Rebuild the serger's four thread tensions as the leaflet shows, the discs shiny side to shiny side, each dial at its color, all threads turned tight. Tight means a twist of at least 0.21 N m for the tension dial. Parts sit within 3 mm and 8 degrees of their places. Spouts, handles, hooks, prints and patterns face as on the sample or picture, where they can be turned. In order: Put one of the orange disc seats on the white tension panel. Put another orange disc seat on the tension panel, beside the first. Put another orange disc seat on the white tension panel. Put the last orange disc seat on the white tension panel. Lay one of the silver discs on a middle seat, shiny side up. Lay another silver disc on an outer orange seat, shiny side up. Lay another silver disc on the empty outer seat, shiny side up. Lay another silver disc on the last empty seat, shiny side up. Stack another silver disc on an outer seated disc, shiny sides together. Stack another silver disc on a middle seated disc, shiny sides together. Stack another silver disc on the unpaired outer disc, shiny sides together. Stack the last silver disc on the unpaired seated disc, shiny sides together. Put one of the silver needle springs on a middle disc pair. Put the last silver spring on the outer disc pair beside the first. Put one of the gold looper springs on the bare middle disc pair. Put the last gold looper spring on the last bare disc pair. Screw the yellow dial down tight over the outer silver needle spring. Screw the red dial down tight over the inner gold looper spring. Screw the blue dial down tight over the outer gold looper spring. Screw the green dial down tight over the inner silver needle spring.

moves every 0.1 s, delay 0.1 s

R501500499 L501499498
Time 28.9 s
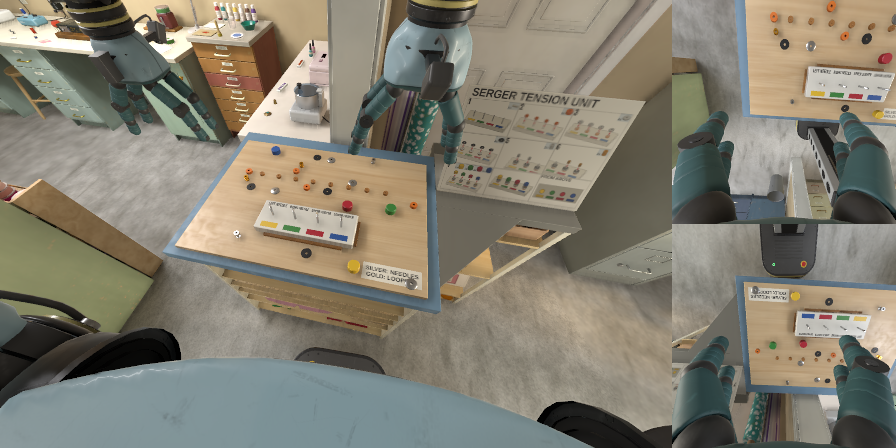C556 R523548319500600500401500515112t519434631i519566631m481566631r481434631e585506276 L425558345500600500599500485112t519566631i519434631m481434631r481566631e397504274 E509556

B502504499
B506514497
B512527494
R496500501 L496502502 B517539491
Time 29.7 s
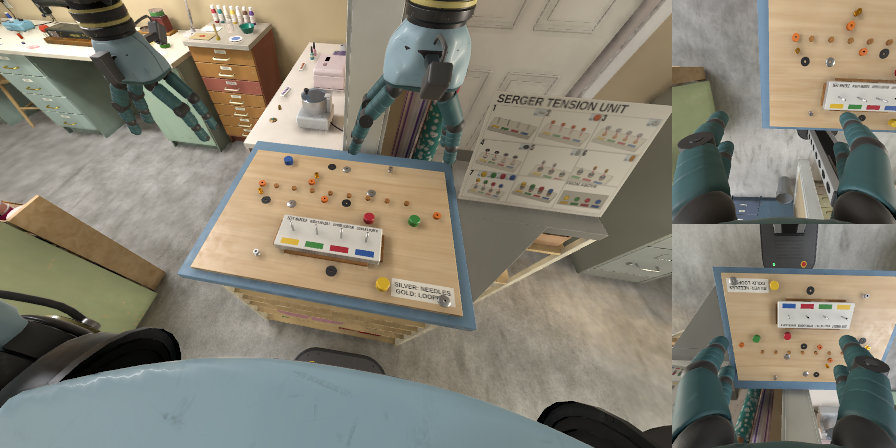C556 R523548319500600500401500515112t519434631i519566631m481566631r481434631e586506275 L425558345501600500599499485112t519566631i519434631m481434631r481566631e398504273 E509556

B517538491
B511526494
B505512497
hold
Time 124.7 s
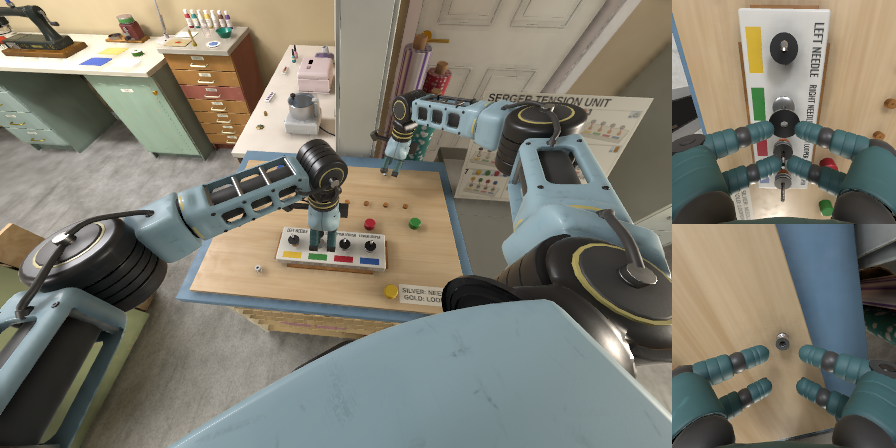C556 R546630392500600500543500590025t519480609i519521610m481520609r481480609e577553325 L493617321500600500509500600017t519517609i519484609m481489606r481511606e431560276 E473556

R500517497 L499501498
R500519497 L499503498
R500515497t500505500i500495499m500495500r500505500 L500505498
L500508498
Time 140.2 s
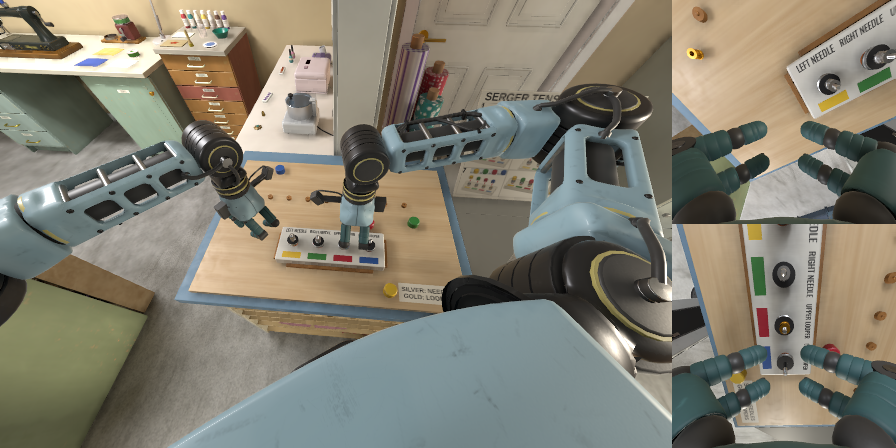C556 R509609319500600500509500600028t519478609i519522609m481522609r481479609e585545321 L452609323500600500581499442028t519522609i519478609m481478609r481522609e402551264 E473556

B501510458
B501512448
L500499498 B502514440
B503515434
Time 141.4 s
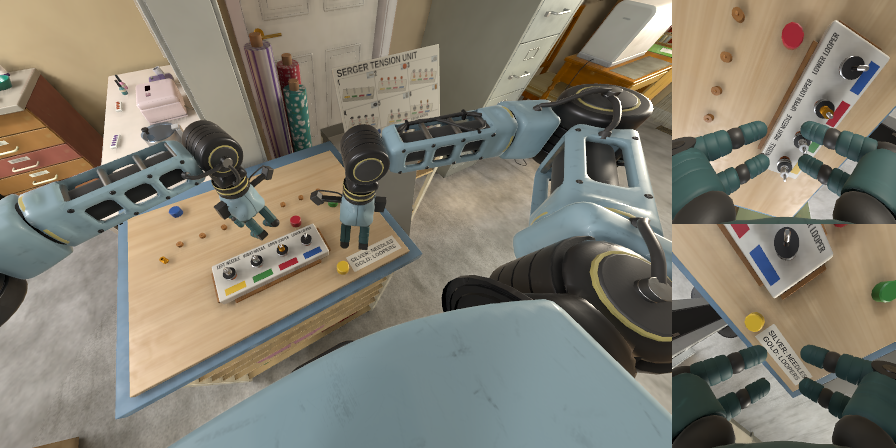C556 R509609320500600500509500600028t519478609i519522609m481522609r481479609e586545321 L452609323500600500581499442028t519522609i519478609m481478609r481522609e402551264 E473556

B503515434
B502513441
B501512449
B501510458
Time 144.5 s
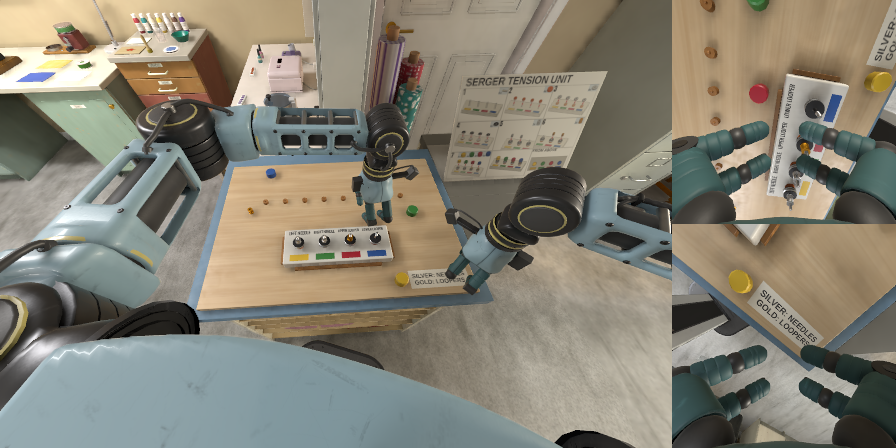C557 R566609300499600500566501575028t519478609i519522609m481522609r481479609e620545248 L515611333500600500522500402025t519520609i519480609m481480609r481520609e437552321 E515557

R509499561501479499500e480498538 L439511511
R510499562501478500500e478498537 L438512510
R510499562502478500500e476500536 L438511510
R510500561502478500500e473503536 L439511510500499501500
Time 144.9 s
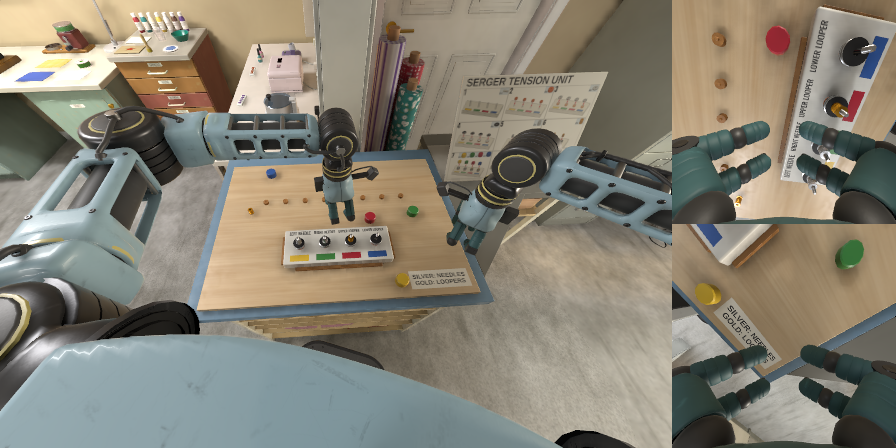C557 R570609324499600499541502591028t519478609i519522609m481522609r481479609e613545261 L492615337501600500522500402024t519520609i519480609m481480609r481520609e418553316 E515557

R509500558502480499500e469504537 L439511510
R508500548501483499500e471504531 L438511510
R506500536501488500500e476502523 L438511510
R504499520e486503513 L439510510
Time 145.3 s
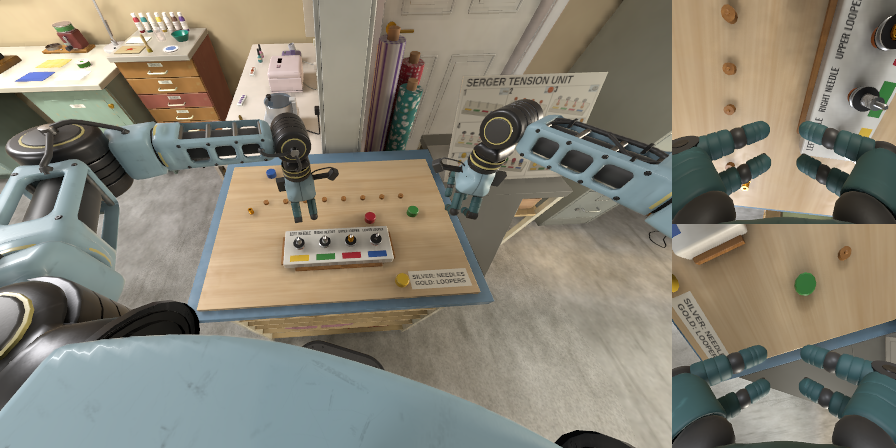C557 R573610340500600498522502597028t519478609i519522609m481522609r481479609e603546272 L473619341500600500523500403024t519520609i519480609m481480609r481520609e402553307 E515557

Re494502505 L440511510
R501499501502499499500 L440511510
L440511510
L441512510
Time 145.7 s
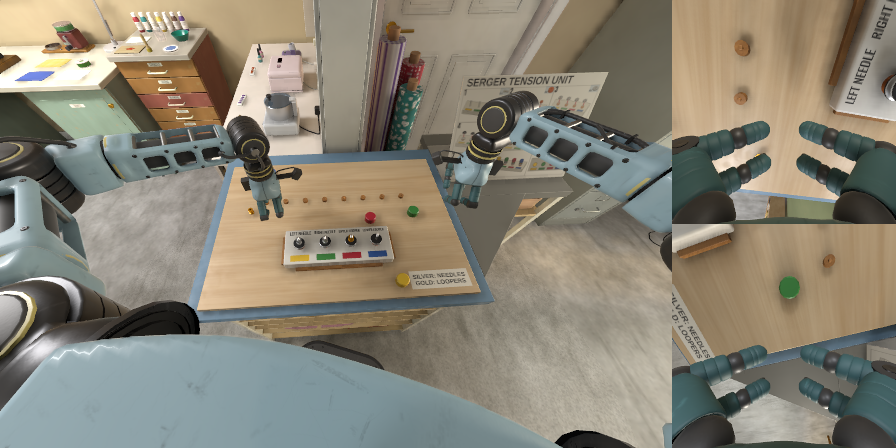C557 R574609344500600500519500598028t519478609i519522609m481522609r481479609e602546273 L449624346501600500523500403024t519520609i519480609m481480609r481520609e391553297 E515557

L444514510
L457516507
L472515504
L487510501
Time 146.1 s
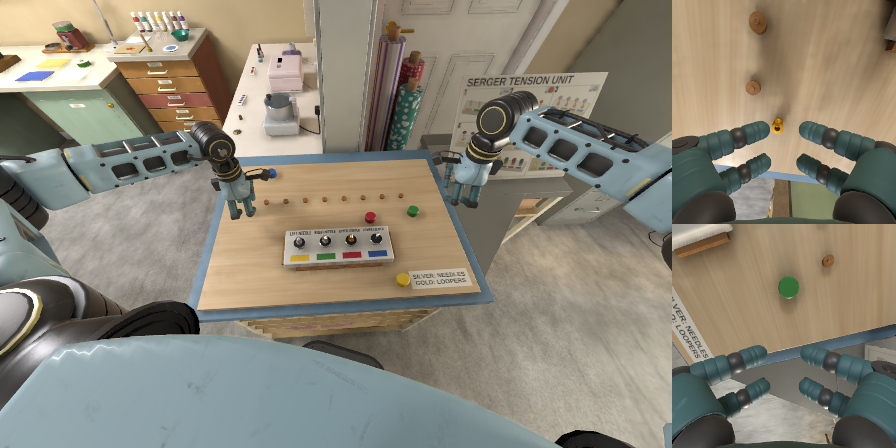C557 R574609344500600500518500598028t519478609i519522609m481522609r481479609e602546273 L433629349500600500523499403024t519520609i519480609m481480609r481520609e387553291 E515557

L495505500
hold
hold
hold
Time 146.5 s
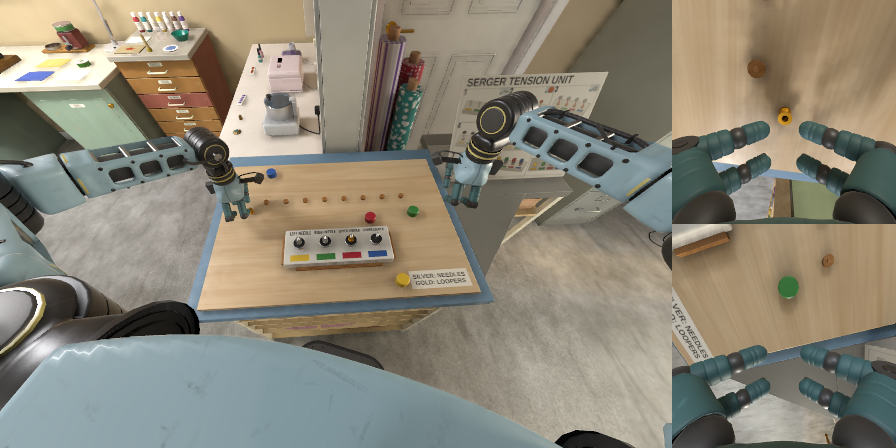C557 R574609344500600500518500598028t519478609i519522609m481522609r481479609e602546273 L431631349500600500523500403024t519520609i519480609m481480609r481520609e387553290 E515557

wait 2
R502499498 L502498499
L503498498
R502499498
hold
L500499499
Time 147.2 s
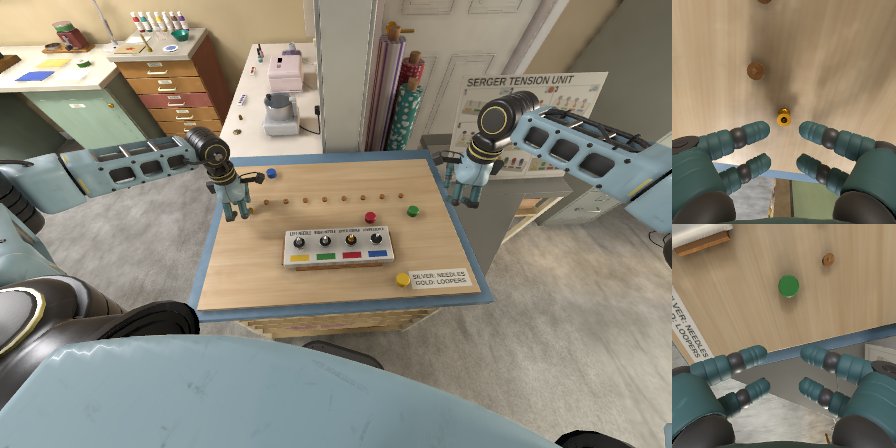C557 R574609344500600500518500598028t519478609i519522609m481522609r481479609e603546273 L431630349500600500523500403024t519520609i519480609m481480609r481520609e387553290 E515557

hold
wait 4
L501508499
L501516499
L501518499
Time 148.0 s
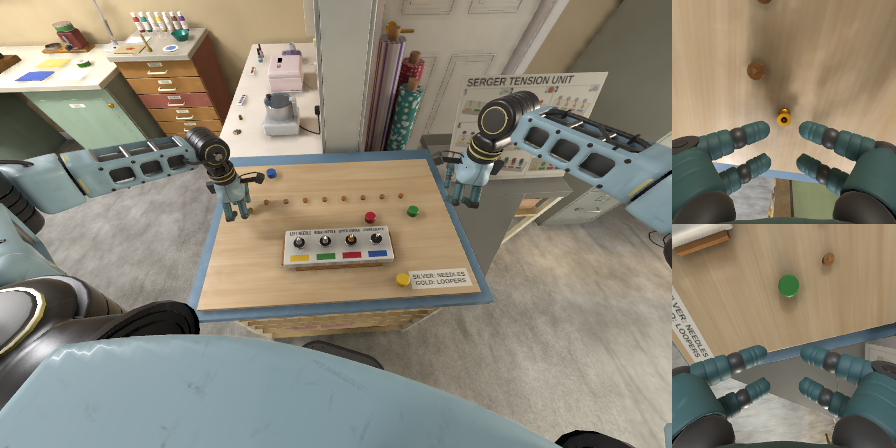C557 R574609344500600500518500598028t519478609i519522609m481522609r481479609e603546273 L431633349500600500523500403024t519520609i519480609m481480609r481520609e387554291 E515557

L501514499
L500507499
L500503499
hold
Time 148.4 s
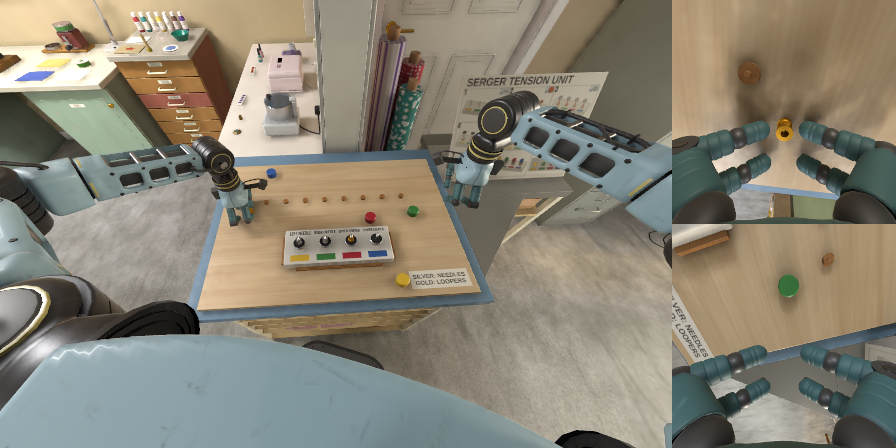C557 R574609344500600500518500598028t519478609i519522609m481522609r481479609e603546273 L432636349500600500523500403024t519520609i519480609m481480609r481520609e388555292 E515557

Lt500495500i500505500m500505500r500495500
hold
Lt500495500i500505500m500505500r500495500
Lt500495500i500505500m500505500r500495500
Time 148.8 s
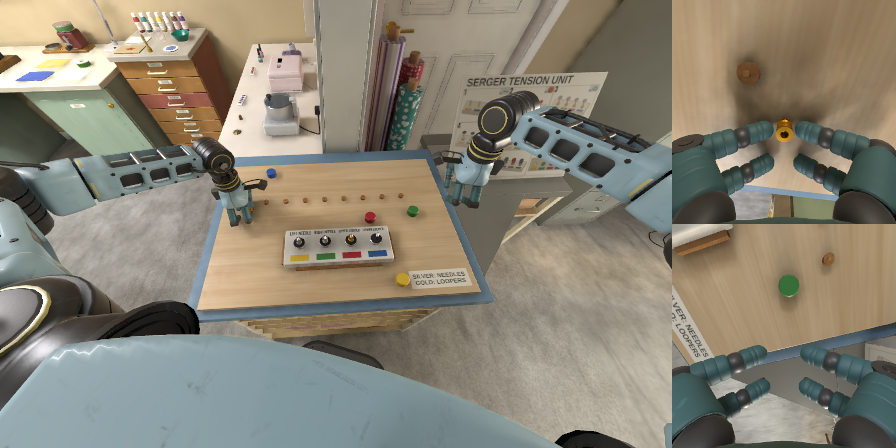C557 R574609344500600500518500598028t519478609i519522609m481522609r481479609e602546273 L431637349500600500523500403015t519516609i519484609m481484609r481516609e388555292 E515557

Lt500497500i500503500m500503500r500497500
Lt500497498i500504497m500504497r500496497
Lt500494495i500510493m500509493r500491493
Lt500492493i500513490m500512491r500488491
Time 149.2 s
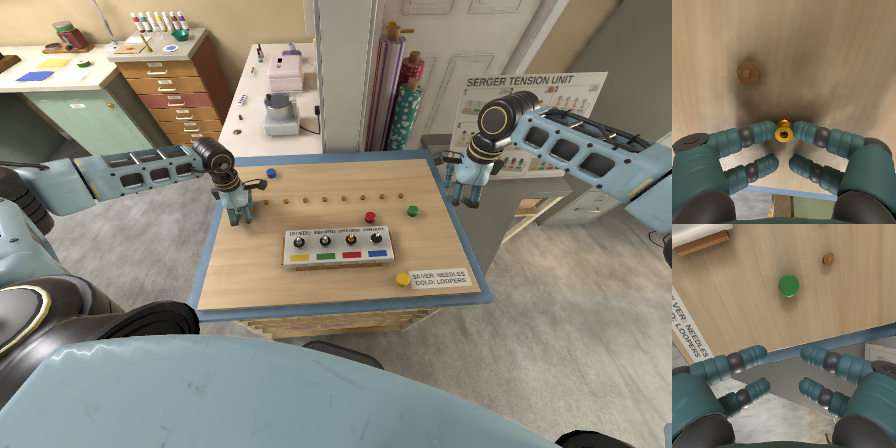C557 R574609344500600500518500598028t519478609i519522609m481522609r481479609e603546273 L431637349500600500523500403009t519513608i519488608m481492605r481508605e388555292 E515557

L501498498t500493495i500511492m500508494r500492494
L502493498t500492496i500511493m500505498r500495498
L506486497t500493497i500510494m500503500r500497500
L520482493500501500500t500494497m500502500r500498500
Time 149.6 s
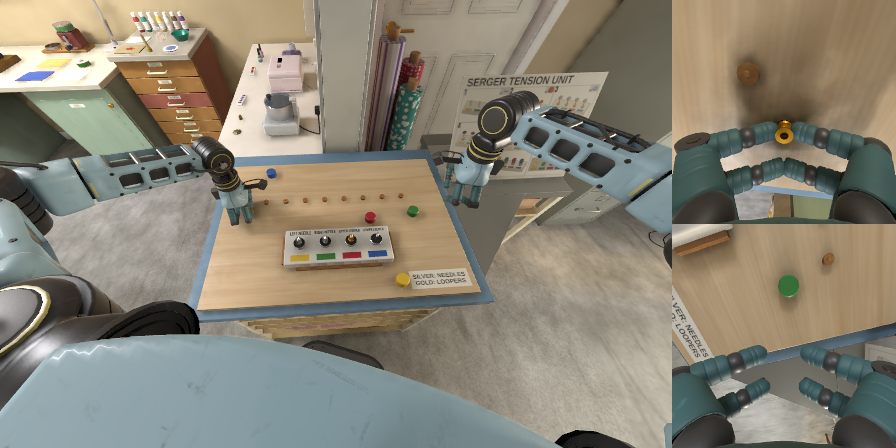C557 R574609344500600500518500598028t519478609i519522609m481522609r481479609e603546273 L432635349500600500523500403008t519512608i519488608m481494604r481506604e388554291 E515557

L536480488500502500500i500509495
L550482484500503500500t500495497i500508495m500501499r500499499e512499516
L557484481500503500500t500496498i500507496m500499500r500501500e518499522
L561486480500503500500i500506496e521499525
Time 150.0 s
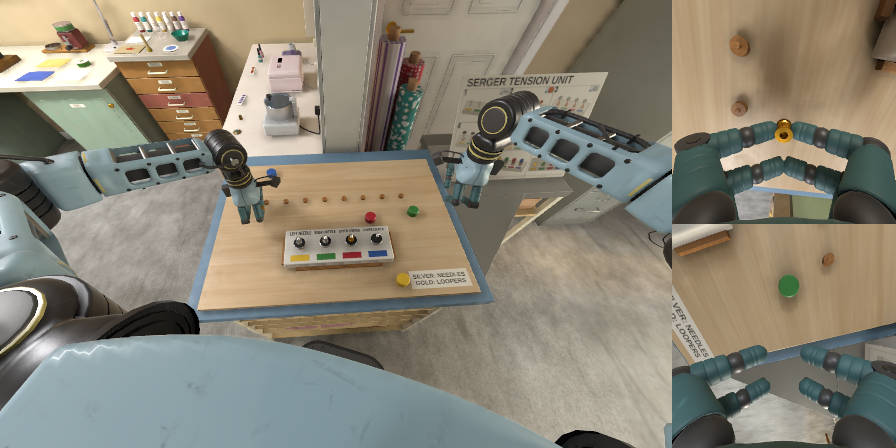C557 R574610344500600500518500598028t519478609i519522609m481522609r481479609e602546273 L450628343500600500519500402009t519512609i519487608m481493605r481507605e391554296 E515557

L562486480500503499500i500506497m500499501r500501501
L562487480500503499500t500497498
L562487480500503499500
L562487480500503500500
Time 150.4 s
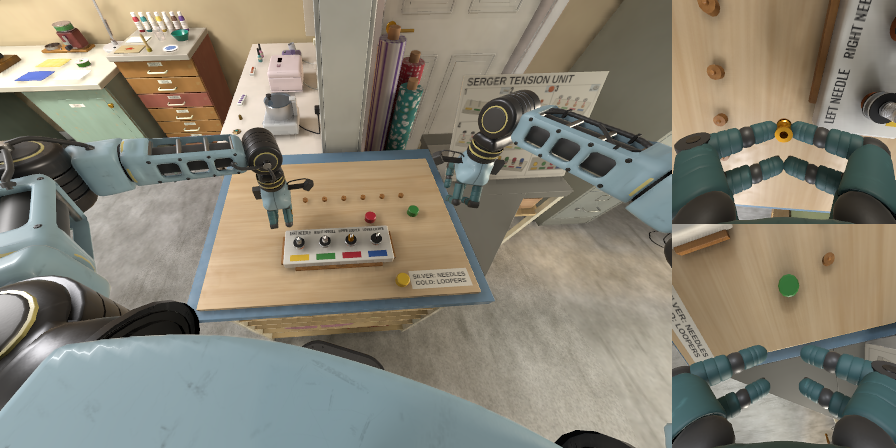C557 R574609344500600500518500598028t519478609i519522609m481522609r481479609e602546273 L469624337500600500516500401009t519513609i519487609m481492606r481508606e401554306 E515557

L562487480500504500500
L562487480500504500500
L562487480500504499500e548499523
L562487480500503499500e551498520
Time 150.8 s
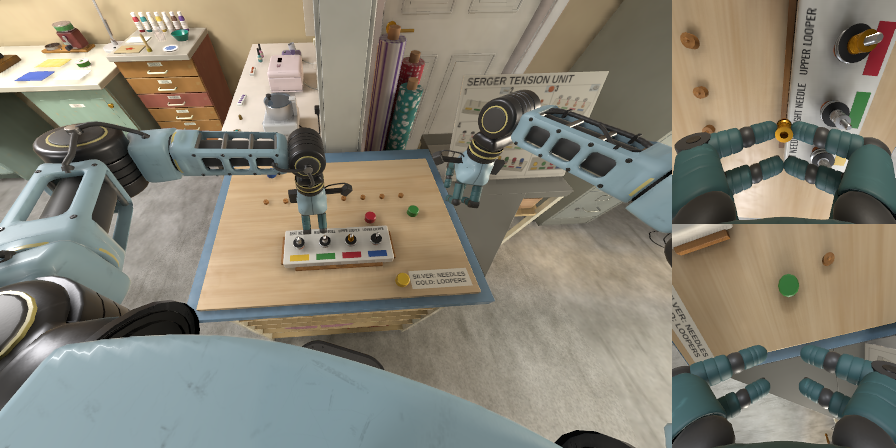C557 R574609344500600500518500598028t519478609i519522609m481522609r481479609e602546273 L491619331499600500512500401009t519513609i519487609m481492606r481508606e417555315 E515557

L561487480500503499500e555496517
L560489480500503499500
L557491481500503499500
L546498484
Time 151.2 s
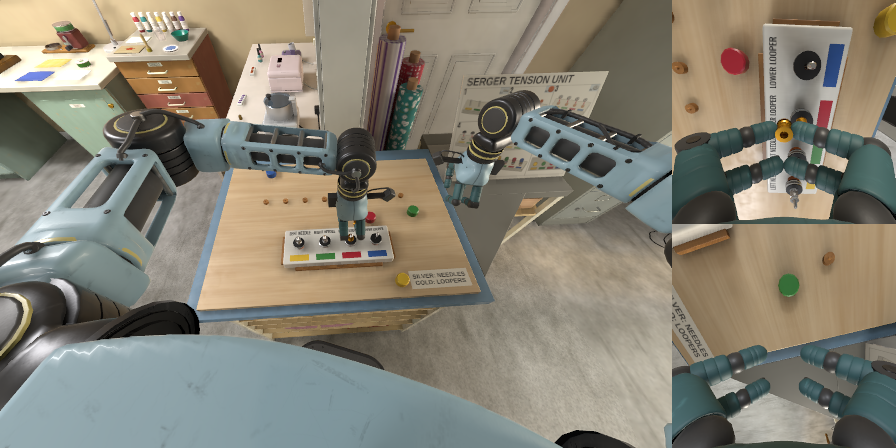C557 R574609344500600500518500598028t519478609i519522609m481522609r481479609e602546273 L512615324499600500508500400009t519513609i519487609m481492606r481508606e436553320 E515557

L531504489500502499500
L516505494
L505503497
hold
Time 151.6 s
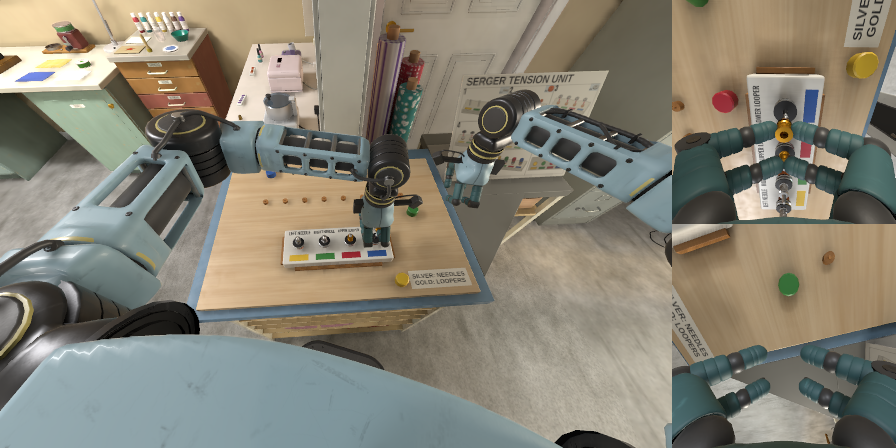C557 R574609344500600500518500598028t519478609i519522609m481522609r481479609e602546273 L521617321500600500506500400009t519513609i519487609m481492606r481508606e444554321 E515557

hold
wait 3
L499500500
L498500500
hold
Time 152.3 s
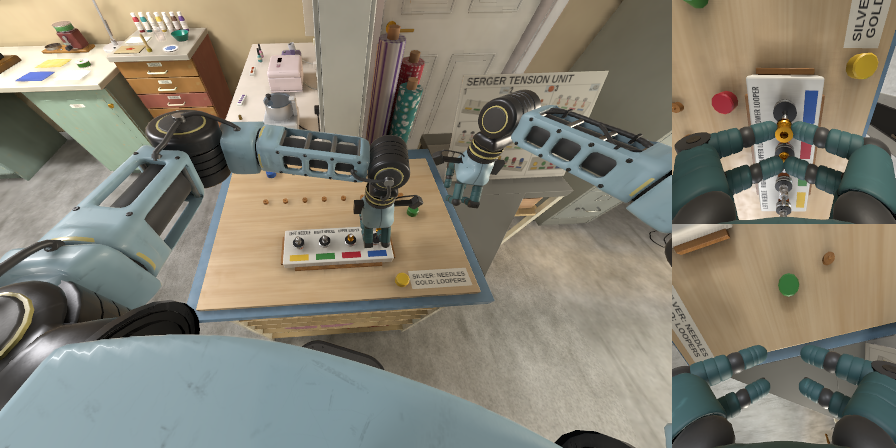C557 R574609344500600500518500598028t519478609i519522609m481522609r481479609e602546273 L520617321500600500506500400009t519513609i519487609m481492606r481508606e444555320 E515557

L498500499
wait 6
L500500499
L500501498
L500503498
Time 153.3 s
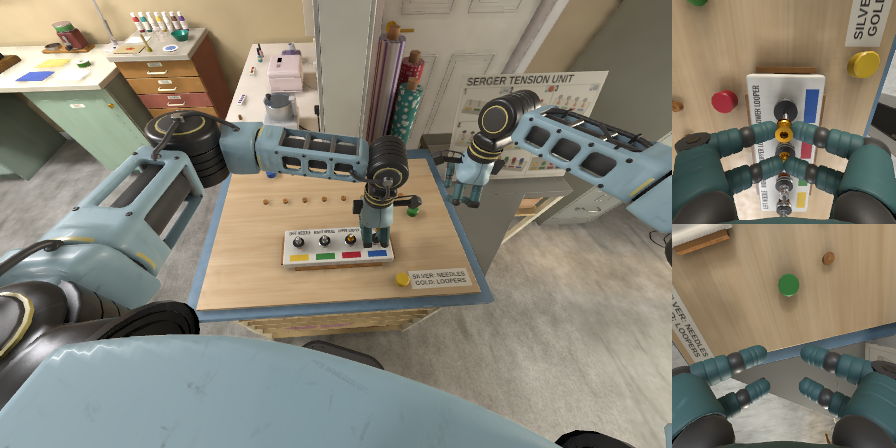C557 R574609344500600500518500598028t519478609i519522609m481522609r481479609e602546273 L520617321500600500506500400009t519513609i519487609m481492606r481508606e444555320 E515557

L499506498
L499508499
L499511499
L499513499
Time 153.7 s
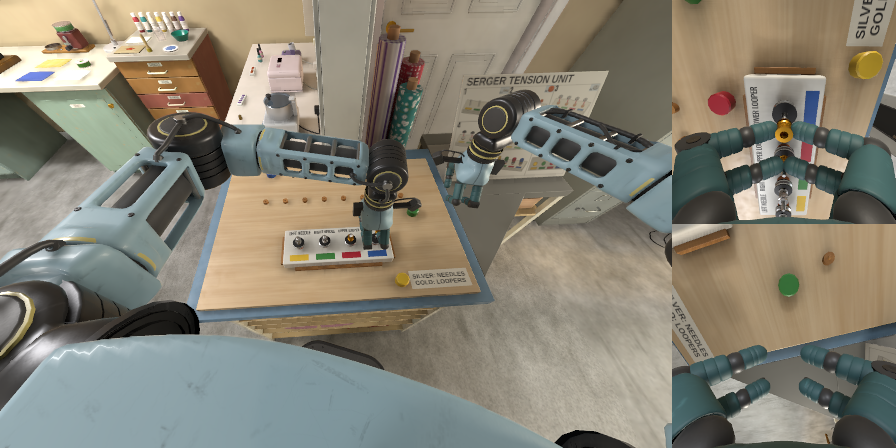C557 R574609344500600500518500598028t519478609i519522609m481522609r481479609e602546273 L520619321500600500506500400009t519513609i519487609m481492606r481508606e444556320 E515557

L499515499
L500513499
L500509499
hold
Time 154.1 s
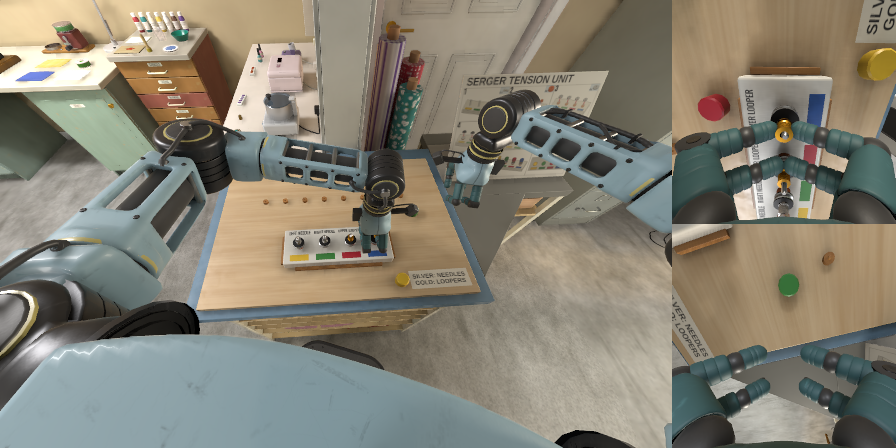C557 R574609344500600500518500598028t519478609i519522609m481522609r481479609e602546273 L520624321500600500506500400009t519513609i519487609m481492606r481508606e444558320 E515557

L499501499
hold
hold
L499499499t500499500i500503498
L499498499t500499500i500500499
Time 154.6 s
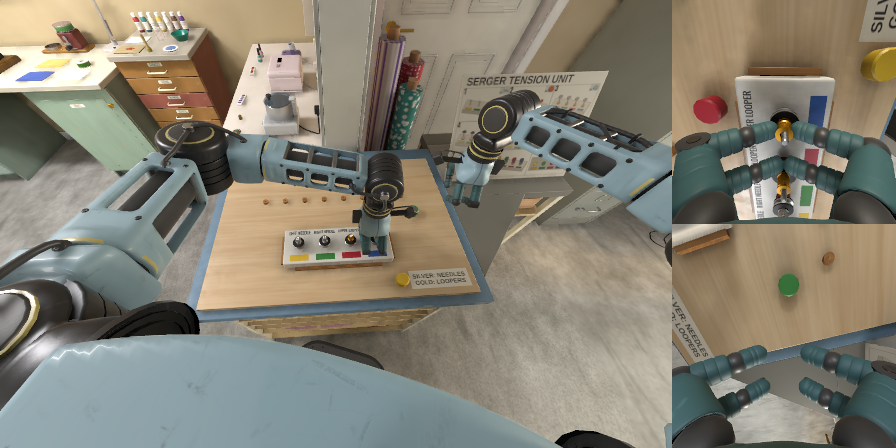C557 R574609344500600500518500598028t519478609i519522609m481522609r481479609e602546273 L520625321500600500506500400010t519513609i519487609m481492606r481508606e444558320 E515557

Lt500502500i500498500m500498500r500502500
L499497499t500504499i500496500m500495500r500505500
L499489499t500508499i500493500m500490501r500510501
L500480499501498500500t500506500m500491502r500509502
